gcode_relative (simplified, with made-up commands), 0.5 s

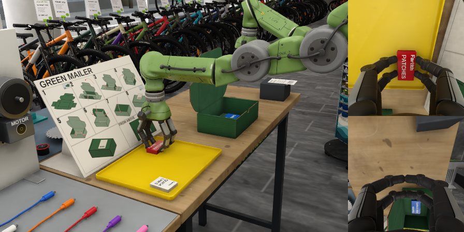R 570 -314 991, 10 0 -99, -99 1 -10, 0, tips 18 -8 130, 18 5 130, -18 7 130, -18 -6 130. L 645 226 862, 0 0 -100, 100 3 0, 35, tips 19 26 146, 18 -25 146, -18 -25 146, -18 26 146. Base. Camera 18 1109 1341, 50 -80 -34, -85 -52 -4

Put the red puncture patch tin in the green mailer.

T1 G91 G1 X0.0 Y0.0 Z0.0 A0.0 B0.0 C0.0 S0.2
T2 G91 G1 X-38.5 Y-30.1 Z77.5 A0.0 B0.0 C0.0 S20.0
